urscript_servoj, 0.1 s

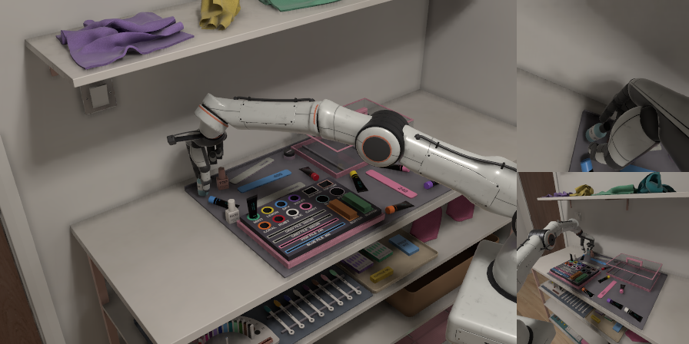R joints -5 66 31 -48 69 35, 927 -1 59, 0 1 -100, 78 -63 -1, 29, tips 21 32 177, 22 101 178, 8 62 106, -14 57 93, -30 55 84. Torso joints 436. Base. Camera 50 1098 931, 45 -72 -52, -86 -51 -5
servoj([-0.0859, 1.1549, 0.5351, -0.8341, 1.1963, 0.6138])
rq_move(201)
set_thumb([0.021, 0.032, 0.177])
set_index([0.022, 0.101, 0.178])
set_middle([0.008, 0.062, 0.106])
set_ring([-0.014, 0.057, 0.093])
set_little([-0.030, 0.055, 0.084])
set_torso([0.436])
set_base([0.000, 0.000, 0.0000])

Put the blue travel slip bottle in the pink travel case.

servoj([-0.0855, 1.1500, 0.5500, -0.8330, 1.1815, 0.6254])
set_index([0.021, 0.101, 0.178])
set_ring([-0.014, 0.057, 0.094])
set_base([0.000, 0.000, 0.0001])
